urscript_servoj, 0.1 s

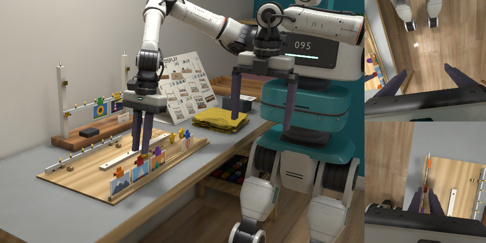R joints -49 132 25 101 -72 49 33, 491 -349 117, 15 0 -99, 2 -100 0, 23. L joints 103 11 -86 85 103 -97 76, 440 -5 262, 0 0 -100, 0 100 0, 128. Torso joints 343. Base. Camera 1376 334 574, -81 -49 -31, -53 85 3
servoj([-0.8617, 2.3123, 0.4386, 1.7676, -1.2540, 0.8477, 0.5817]) # right
rq_move(209) # right
servoj([1.8011, 0.1850, -1.5026, 1.4912, 1.7893, -1.6968, 1.3284]) # left
rq_move(0) # left
set_torso([0.343])
set_base([0.000, 0.000, 0.0000])

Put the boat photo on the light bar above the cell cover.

servoj([-0.9003, 2.3154, 0.4359, 1.7548, -1.2650, 0.8086, 0.5826]) # right
